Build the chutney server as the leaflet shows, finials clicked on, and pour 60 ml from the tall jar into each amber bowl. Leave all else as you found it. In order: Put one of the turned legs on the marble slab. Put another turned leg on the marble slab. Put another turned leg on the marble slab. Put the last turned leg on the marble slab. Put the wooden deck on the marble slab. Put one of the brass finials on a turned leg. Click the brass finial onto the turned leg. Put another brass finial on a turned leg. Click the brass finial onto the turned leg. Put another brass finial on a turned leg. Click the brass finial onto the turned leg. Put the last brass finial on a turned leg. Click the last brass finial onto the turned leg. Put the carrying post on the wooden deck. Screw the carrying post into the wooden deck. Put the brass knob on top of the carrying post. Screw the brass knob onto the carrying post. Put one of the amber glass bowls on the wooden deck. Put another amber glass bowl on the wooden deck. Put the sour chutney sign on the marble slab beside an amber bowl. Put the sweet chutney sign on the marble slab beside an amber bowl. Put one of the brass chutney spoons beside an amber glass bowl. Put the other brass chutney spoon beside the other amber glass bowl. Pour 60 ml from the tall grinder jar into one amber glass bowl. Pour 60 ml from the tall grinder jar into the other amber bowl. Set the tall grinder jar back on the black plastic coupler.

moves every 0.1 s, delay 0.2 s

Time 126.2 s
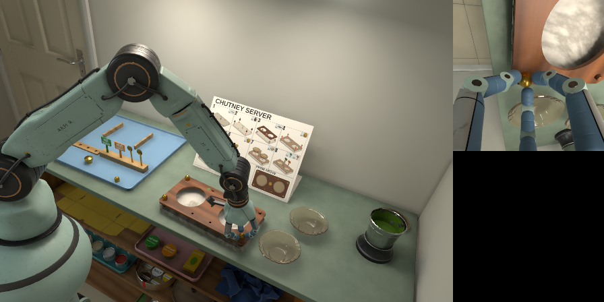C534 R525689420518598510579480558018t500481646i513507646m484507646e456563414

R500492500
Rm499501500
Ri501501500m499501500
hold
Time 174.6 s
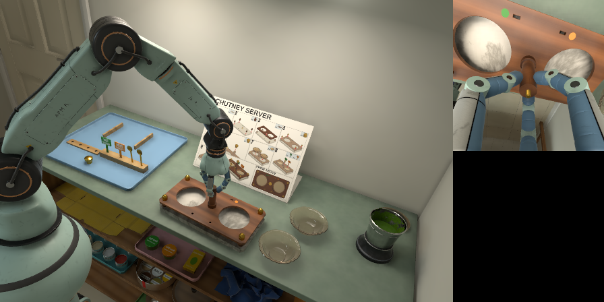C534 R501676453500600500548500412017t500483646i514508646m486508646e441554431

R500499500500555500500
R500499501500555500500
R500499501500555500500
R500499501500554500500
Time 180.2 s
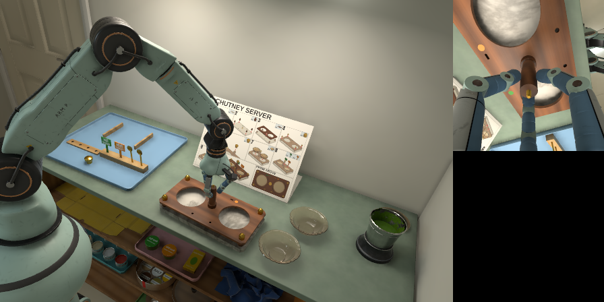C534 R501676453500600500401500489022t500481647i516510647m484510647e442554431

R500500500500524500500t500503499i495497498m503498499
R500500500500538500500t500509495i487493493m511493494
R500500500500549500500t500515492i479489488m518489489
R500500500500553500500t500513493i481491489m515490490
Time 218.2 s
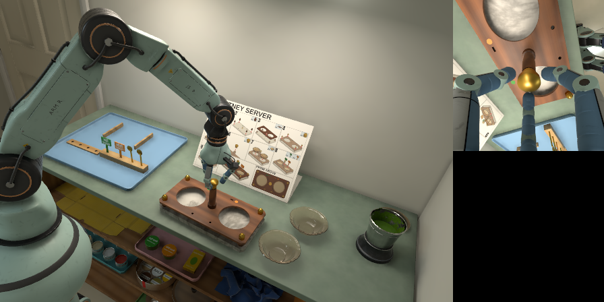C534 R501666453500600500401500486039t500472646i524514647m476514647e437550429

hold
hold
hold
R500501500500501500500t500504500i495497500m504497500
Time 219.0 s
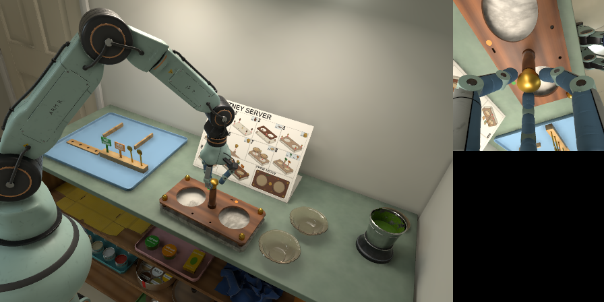C534 R501666453500600500401500490031t500476646i520512647m480511647e437550429

R500500500500524500500t500505500m501500499
R500500500500537500500t500505498i490495496m508495496
R500500500500548500500t500510495i482491492m514490492
R500500500500554500500t500511494i481490491m516489491
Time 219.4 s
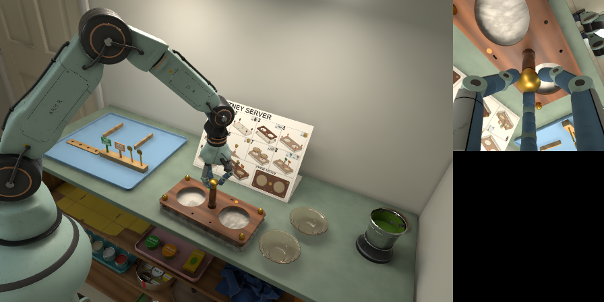C534 R501666453500600500406500534028t500478647i520511647m482511647e437550429

R500500500500554500500t500513494i480490490m517489491
R500500500499554500500t500514493i479490488m519489489
R500500500499554500500t500515493i478489488m520489489
R500500500500555500500
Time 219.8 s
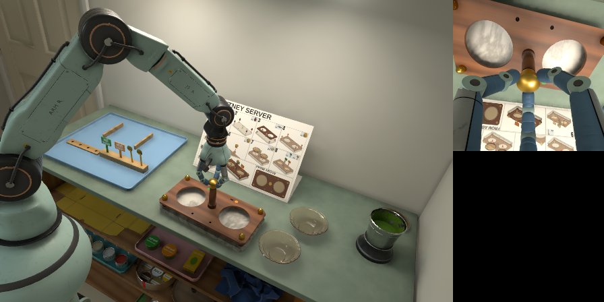C534 R501666453500600500450500587026t500479646i518510647m482510646e437550429

R500499500500555500500
R500500500500555500500
R500500500500555500500
R500499500500555500500
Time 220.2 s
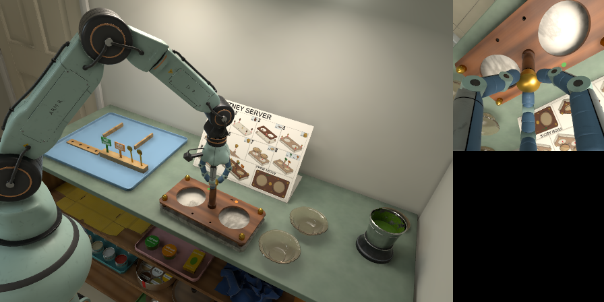C534 R501666453500600500529500596026t500479646i518510646m482510646e437550429

R500500500500554500500
R500500500500555500500
R500499500500555500500
R500500500500555500500
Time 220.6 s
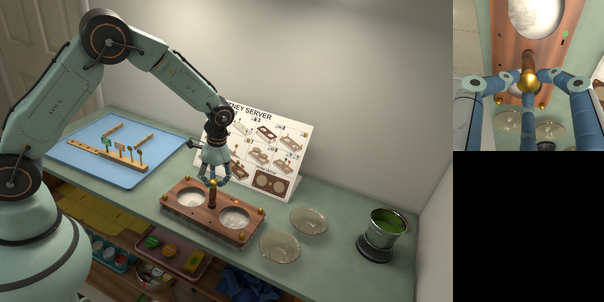C534 R501666453500600500590500544026t500479646i518510646m482510646e437550429

R500500500500555500500
R500499500500554500500
R500500501500554500500
R500500501500554500500
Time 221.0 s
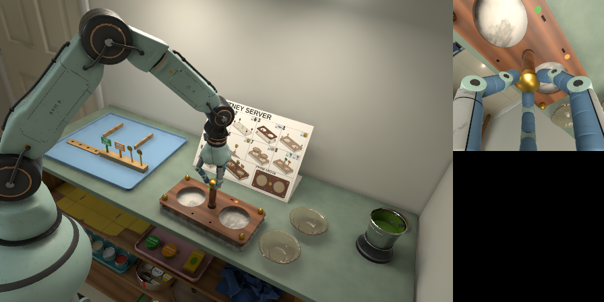C534 R501666453500600500593500464026t500479646i518510646m482510646e437550429

R500499501500555500500
R500500500500555500500
R500500500500555500500
R500499501500555500500i479490489m521489489
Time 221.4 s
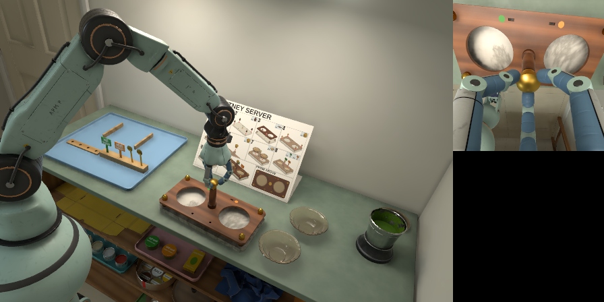C534 R501666453500600500529500404026t500479646i518510646m482510646e437550429

R500500501500554500500
R500500501500554500500
R500500500500553500500
R500500500500548500500
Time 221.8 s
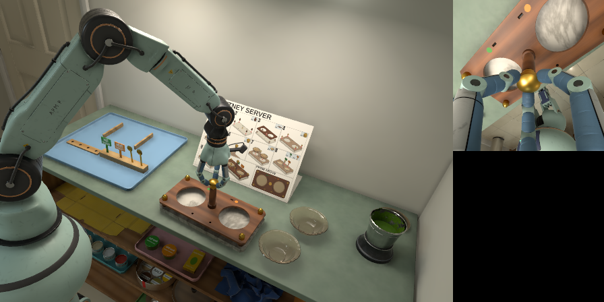C534 R501666453500600500459500409026t500479646i518511647m482510646e437550429

R500499500500540500500
R500499500500525500500
Rt500512494i481492491m518491491
Rt500510496i484493493m515493493
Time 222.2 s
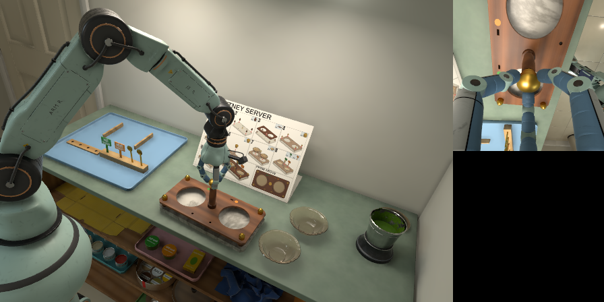C534 R501666453500600500416500446026t500479646i518510647m482510646e437550429

hold
Rt500508497i488495495m512494495
R500500500500498500500t500503499i496498499m504498499
R500500500500495500500t500499500i501500500m499500500
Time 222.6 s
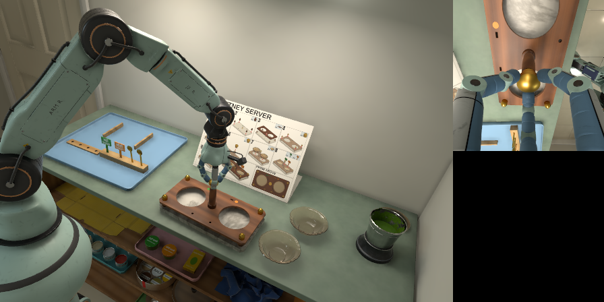C534 R501666453500600500416500446027t500479646i519511647m482510647e437550429

R500500500500484500500t500497500i503501500m498502500
R500500500500471500500t500495499i504502499m496503499
R500500500500457500500t500494499i505503499m495504499
R500500500500446500500t500496501m496503500
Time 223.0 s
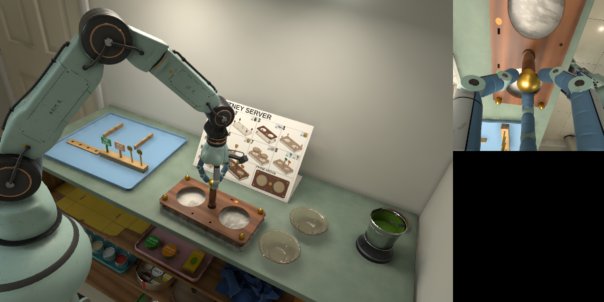C534 R501666453500600500437500423034t500475646i521512647m479512646e437550429

R500500500500442500500t500499501i502501500m498501500
R500500500500442500500
R500500500500441500500
R500500500501441500500
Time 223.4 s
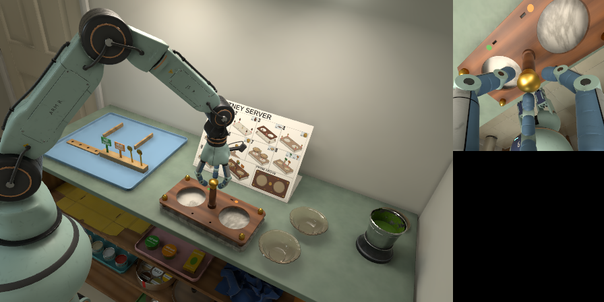C534 R501666453500600500517500401040t500472647i524514646m476514646e437550429

R500500500501441500500
R500500500500440500500t500499500
R500500500500441500500
R500500500500441500500
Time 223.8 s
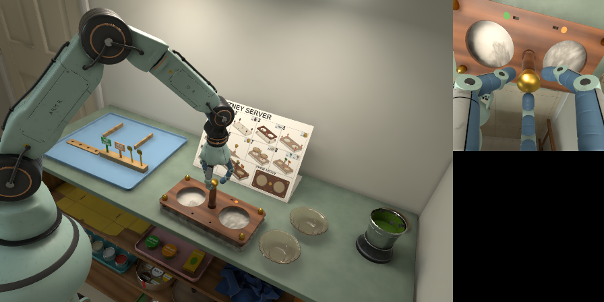C534 R501666453500600500587500451040t500472647i524514646m476514646e437550429

R500500500500441500500
R500500500500441500500
R500500500500441500500
R500500500500441500500
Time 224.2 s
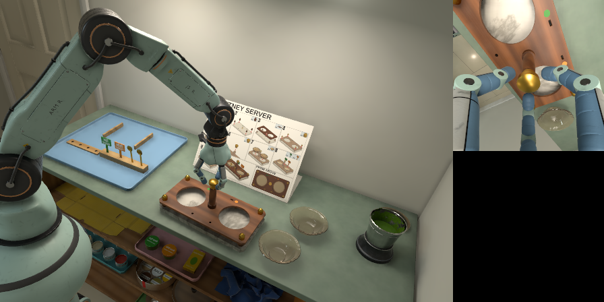C534 R501666453500600500597500525040t500472647i524514646m476514646e437550429

R500500500500441500500
R500500500500441500500
R500500500500441500500
R500500500500441500500
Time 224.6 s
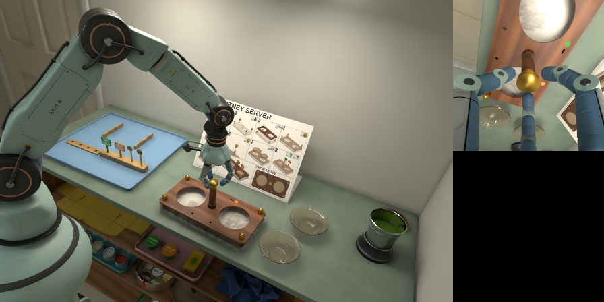C534 R501666453500600500532500595040t500472647i524514646m476514646e437550429

R500500500500442500500
R500500500500442500500
R500500500500441500500
R500500500500441500500
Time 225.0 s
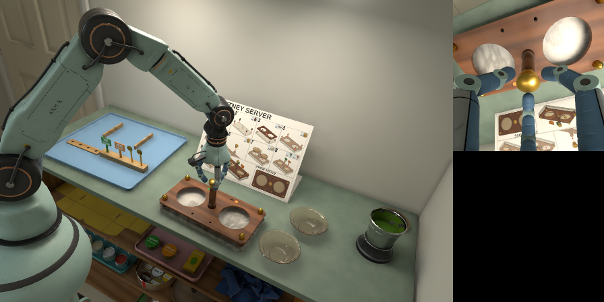C534 R501666453500600500447500585040t500472647i524514646m476514646e437550429

R500500500500442500500
R500500500500442500500
R500500500500449500500
R500500500500459500500
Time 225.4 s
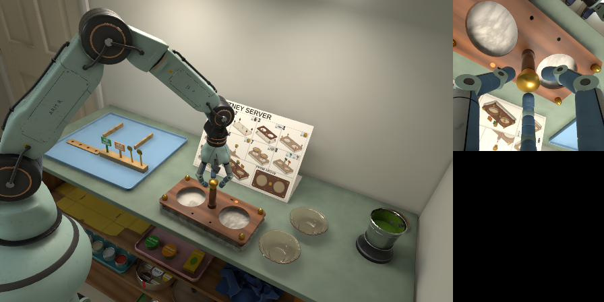C534 R501666453500600500401500516040t500472647i524514646m476514646e437550429

R500500500500475500500
hold
hold
hold
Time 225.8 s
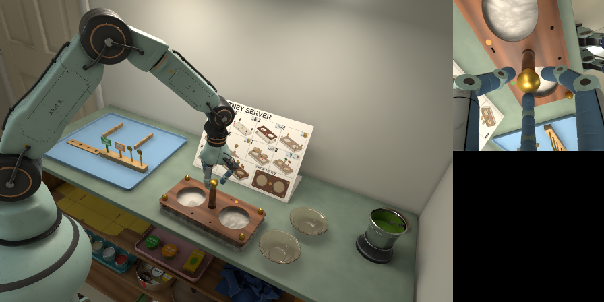C534 R501666453500600500401500486040t500472647i524514646m476514646e437550429

R500500500500501500500t500505500i496498500m504498500
R500500500500502500500
R500500500500504500500t500505500i496498500
R500500500500506500500t500505500i496498500m504498500
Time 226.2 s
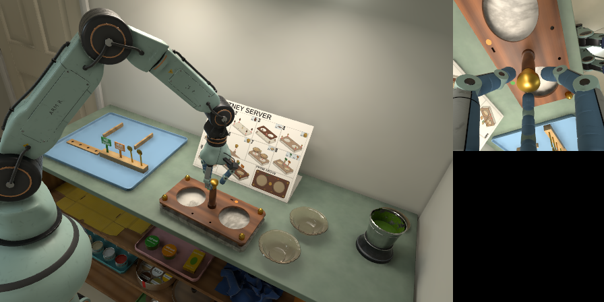C534 R501666453500600500401500488033t500476647i521512646m479512646e437550429

R500500500500513500500t500505500i496498500m504498500
R500500500500524500500t500501500i496498500m504498500
R500500500500537500500t500502499i499499499m500499500
R500500500500548500500t500508497i491495496m508495497
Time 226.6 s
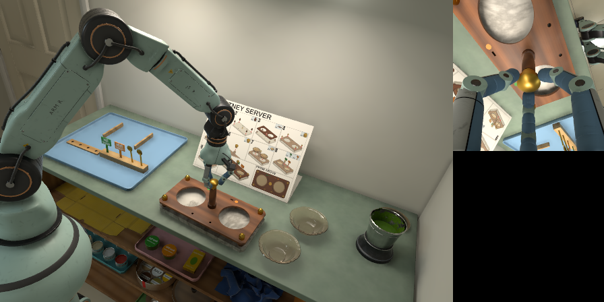C534 R501666453500600500401500516029t500477647i520511647m481511647e437550429

R500501500500554500500t500515494i484491492m515491492
R500501500500555500500t500518491i479488488m520488488
R500500500500555500500t500517492
R500500500500554500500
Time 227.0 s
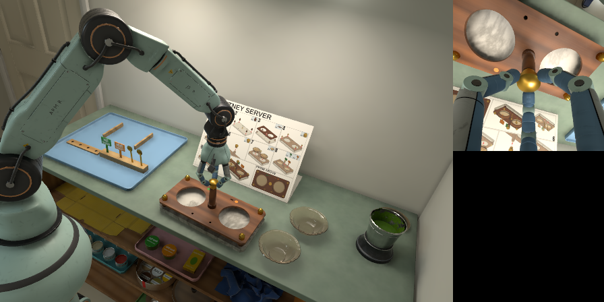C534 R501666453500600500442500581026t500479646i519511646m483510646e437550429

R500500500500554500500
R499500500500554500500
R499500500500554500500
R500500501500555500500
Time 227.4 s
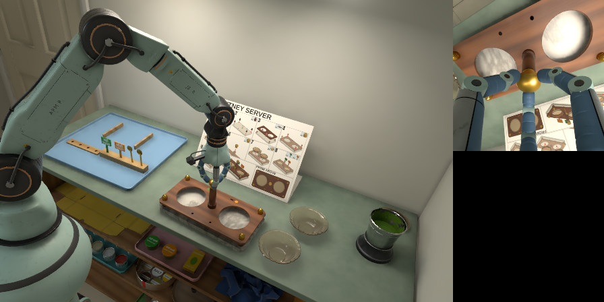C534 R501666453500600500509500600026t500479646i518511646m482510646e437550429

R500500501500555500500
R500500501500554500500
R500500501500555500500
R500500501500554500500
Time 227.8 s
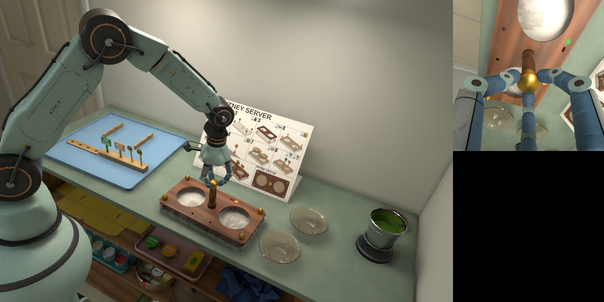C534 R501666453500600500585500553026t500479646i518511646m482510646e437550429

R500500501500554500500
R500500501500554500500
R500500501500554500500
R500499501500555500500
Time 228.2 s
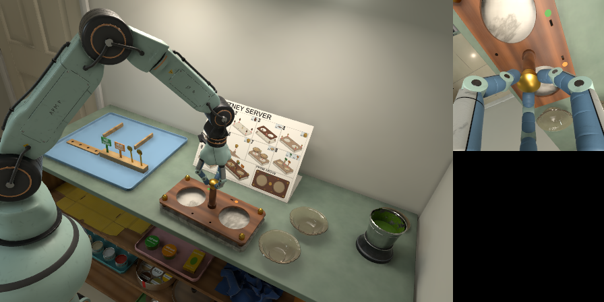C534 R501666453500600500597500476026t500479646i518511646m482510646e437550430

R500500500500556500500
R501500500500556500500
R501500501500555500500
R500500501500554500500
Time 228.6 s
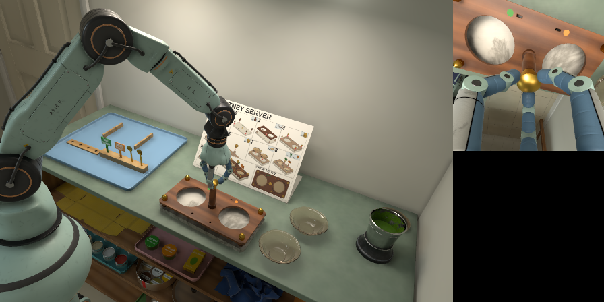C534 R501666453499600500548500412026t500479646i518511646m482510646e438550429

R500500500500555500500
R500500500500555500500
R500500500499555500500
R500500500499553500500
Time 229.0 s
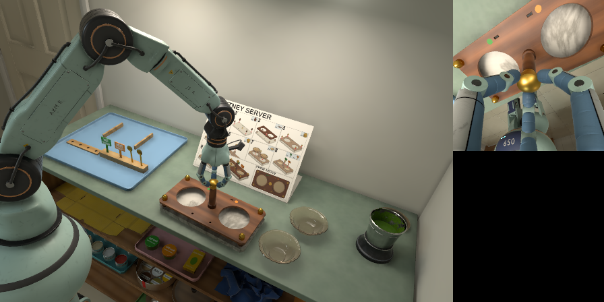C534 R501666453500600501478500402026t500479646i518511646m482510646e437550429

R500500500500548500500
R500499500500540500500
R500499500500523500500
R500500500500508500500
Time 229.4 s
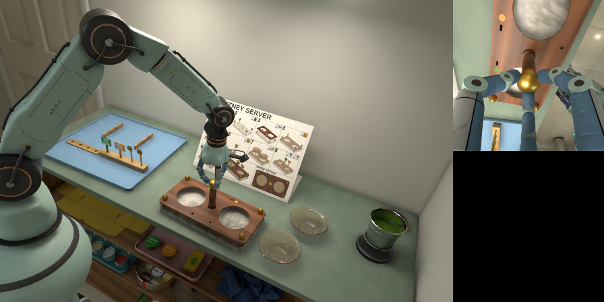C534 R501666453500600500417500444026t500479646i518511646m482510646e437550429

hold
Ri481487489
Rt500513495i486490493m514491493
R500499500500498500500t500504498i495497498m505497498
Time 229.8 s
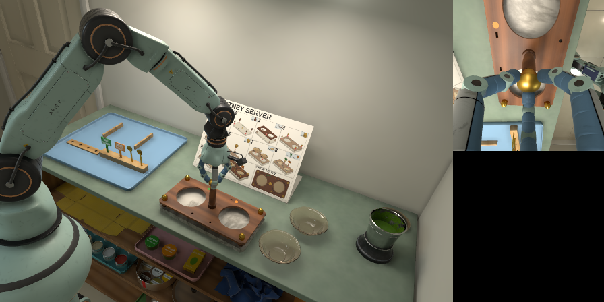C534 R501666453500600500416500446026t500479646i518511646m482510646e437550429

R500499500500495500500t500499500i501501500m499501500
R500500500500484500500t500497500i503502500m497502500
R500500500500471500500t500495500i504502500m496503500
R500500500500457500500t500494500i505502500m495503500
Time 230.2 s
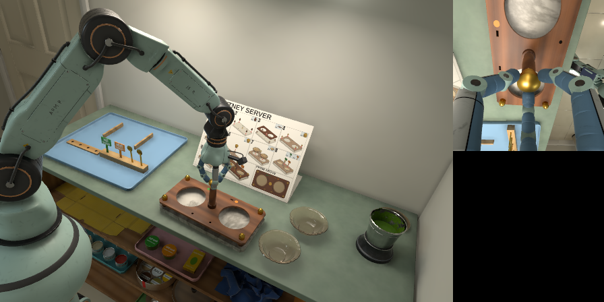C534 R501666453500600500426500433031t500477647i521513646m480511646e437550429

R500500500500447500500t500496500i503501500
R500500500500442500500m498501500
R500500500500440500500
R500500500500442500500
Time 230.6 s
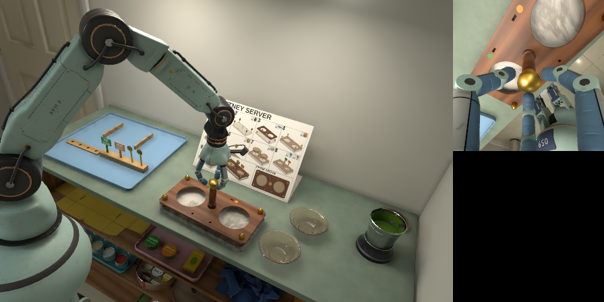C534 R501666453500600500495500400040t500472647i524514646m476514646e437550429

R500500500500441500500
R500500500501441500500
R500500500501441500500
R500500500500441500500
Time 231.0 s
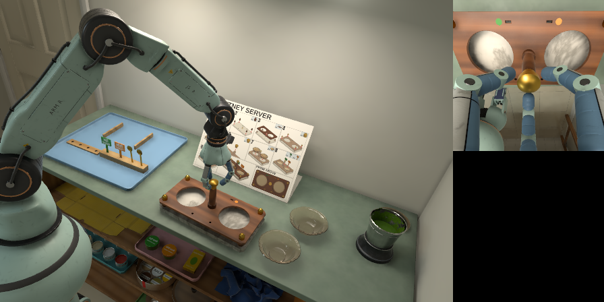C534 R501666453500600500574500433040t500472647i524514646m476514646e437550429

R500500500500441500500
R500500500500441500500
R501500500500442500500
R500500500500442500500
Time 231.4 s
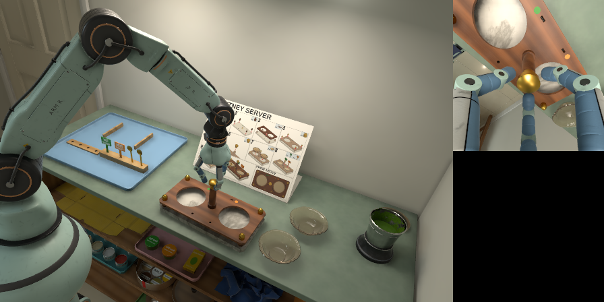C534 R501666453500600500599500514040t500472647i524514646m476514646e437550429

R500500500500441500500
R500500500500441500500
R500500500500442500500
R500500500500441500500
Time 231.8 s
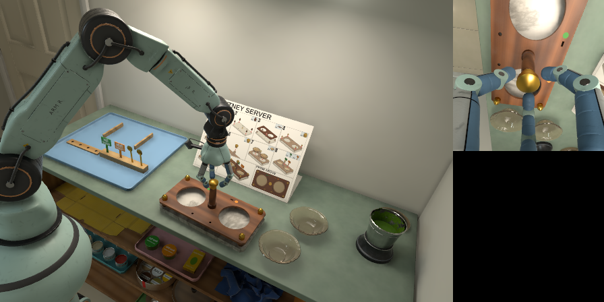C534 R501666453500600500552500585040t500472647i524514646m476514646e437550429

R500500500500441500500
R500500500500442500500
R500500500500441500500
R500500500500441500500
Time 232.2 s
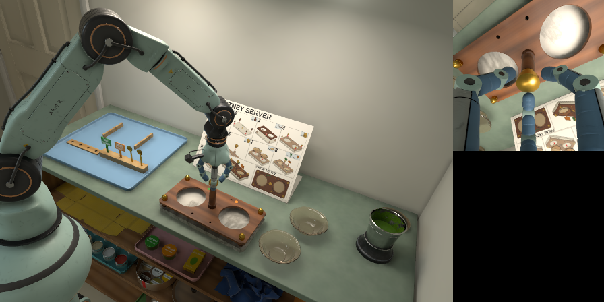C534 R501666453500600500467500594040t500472647i524514646m476514646e437550429

R500500500500442500500
R500500500500442500500
R500500500500443500500
R500500500500449500500
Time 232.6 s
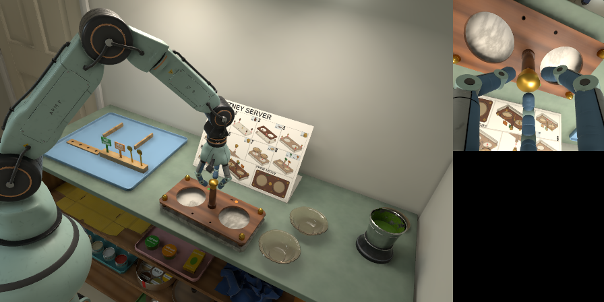C534 R501666453500600500407500536040t500472647i524514646m476514646e437550429

R500500500501458500500
R500500500501476500500
R500500500500491500500
R500500500
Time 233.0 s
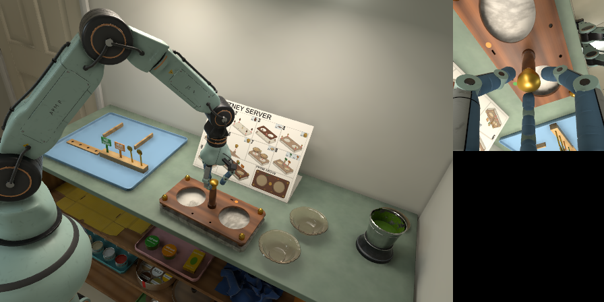C534 R501666453500600500401500486040t500472647i524514646m476514646e437550429

hold
Rt500506500i496498500m504498500
R500500500500502500500
R500500500500503500500i496498500m504498500
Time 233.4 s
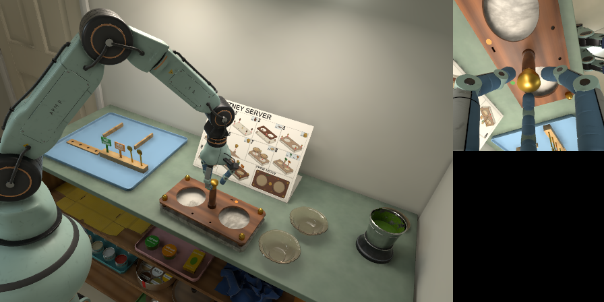C534 R501666453500600500401500486038t500473647i524514646m476514646e437550429

R500500500500503500500t500506500i496497500m504497500
R500500500500505500500t500501500i496497500m504497500
R500500500500513500500i500499500m504497500
R500500500500524500500t500505498i495497498m504497498
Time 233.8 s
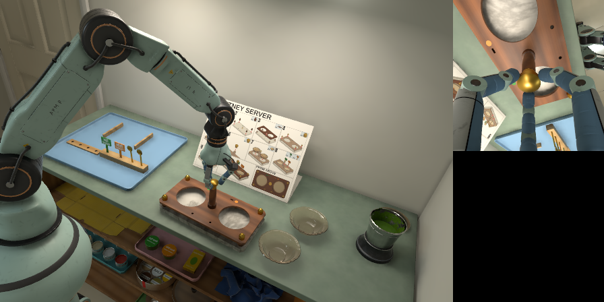C534 R501666453500600500400500494029t500478648i520511647m481511647e437550429

R500500500500538500500t500513495i487494494m511493494
R500500500500549500500t500515494i484493492m514492492
R500500500500554500500t500514494i483492492m514491492
R500500500499555500500t500515493i482491491m516490491
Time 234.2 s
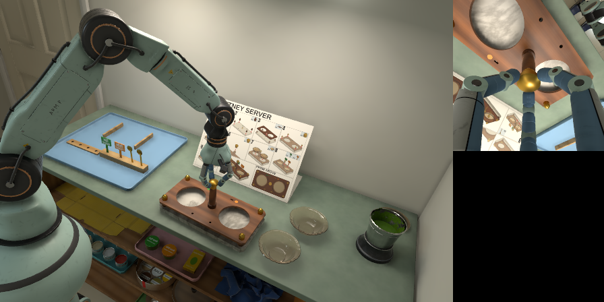C534 R501666453500600500409500542027t500479647i519510647m482511646e437550429

R499500500499554500500t500516492i480490489m517488490
R499500500500555500500t500517492i479490489m518488489
R500500500500555500500
R500500500500555500500i480490489m519488489
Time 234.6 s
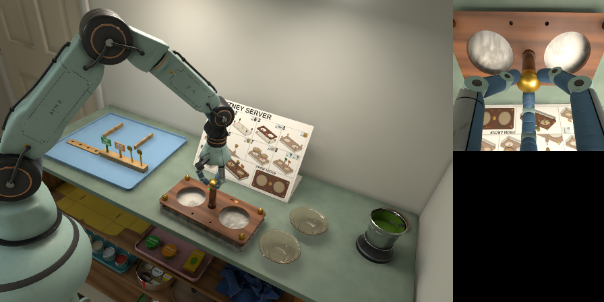C534 R501666453500600500479500598026t500480647i519510646m482511646e437550429

R500500501500555500500
R500500501500555500500
R500500501500555500500
R500500501500556500500
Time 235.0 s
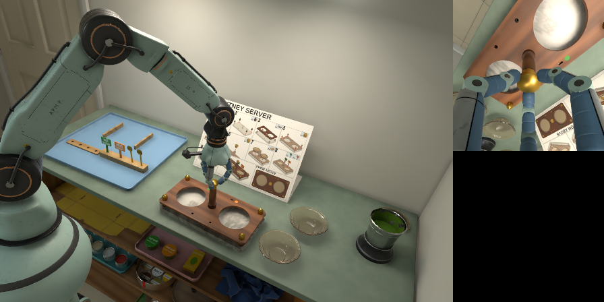C534 R501666453500600500548500588026t500480647i519510646m482511646e437550430

R500499501500555500500
R500499501500553500500i478493489m516486490
R500500501500484500500i475497489m513482490
Ri475501490m511478490
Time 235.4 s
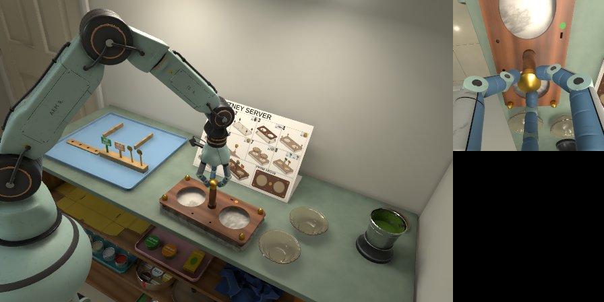C534 R501667453500600499596500528026t500480647i521503645m486517646e438550430

hold
R502500498i481497491m518482488
hold
R502500498500501500500
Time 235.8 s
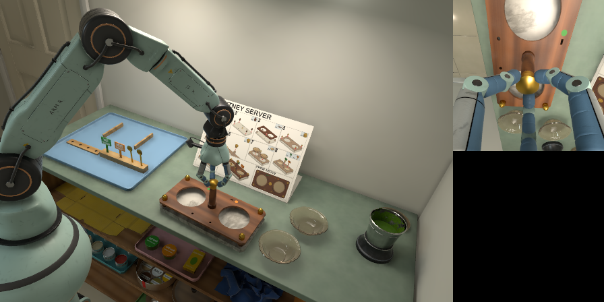C534 R501667454500600499583500556025t500480647i516508645m480512646e437550430

R502500498500505500500
R502500498500509500500i481498491m518481488
R503500498500513500500
R502500498500515500500i480500491m517480488
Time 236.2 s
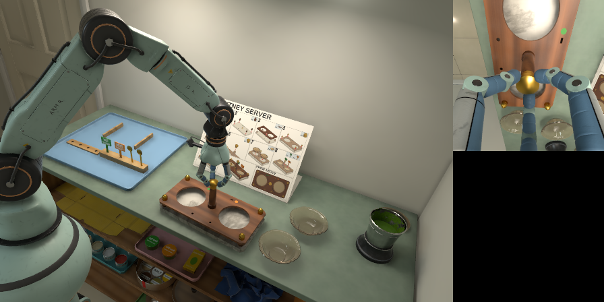C534 R501667454500600499587500550025t500480647i517507645m481513646e437550430

R502500498500515500500
R502500498500513500500i478503491m514477488
R500500500500495500500
Ri477504491m512475488
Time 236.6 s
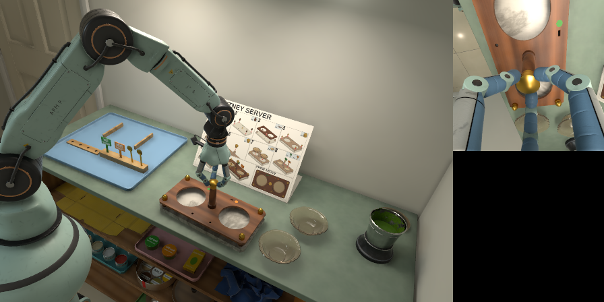C534 R501667453500600499595501532025t500480647i519506646m484515646e438550430

hold
hold
hold
Rt500509496i491498496m509488495
